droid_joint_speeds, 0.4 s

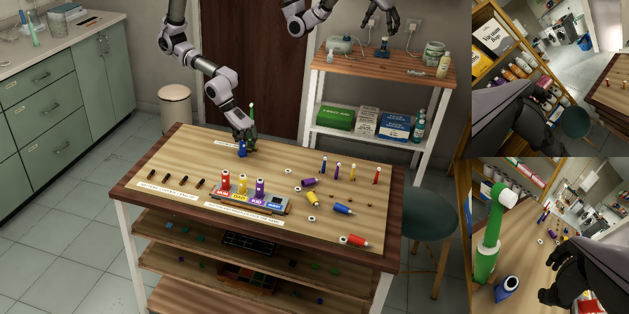R joints -27 -2 108 6 -45 -14, 312 -249 123, 1 -2 -100, 99 17 0, 43, tips 14 18 124, 23 76 125, 5 75 125, -11 40 66, -27 38 59. L joints 24 2 120 2 -107 1, 520 279 461, 0 0 -100, -100 0 0, 96, tips 15 12 123, 26 -105 124, 5 -106 125, -16 -106 122, -40 -102 103. Torso joints 781. Base. Camera 1124 -1227 953, -54 62 -58, 75 66 0

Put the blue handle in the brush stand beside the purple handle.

[-0.15, -0.01, 0.21, 0.50, -0.25, -0.88, 0.56, 0.000, 0.000, 0.000, 0.000, 0.000, 0.000, 0.000, 0.000, 0.000, 0.000, 0.000, 0.000, 0.000, 0.000, 0.000, 0.00, 0.00, 0.00, 0.00, 0.00, 0.00, 0.00, 0.000, 0.000, 0.000, 0.000, 0.000, 0.000, 0.000, 0.000, 0.000, 0.000, 0.000, 0.000, 0.000, 0.000, 0.000, 0.000, 0.000, 0.000, 0.000]
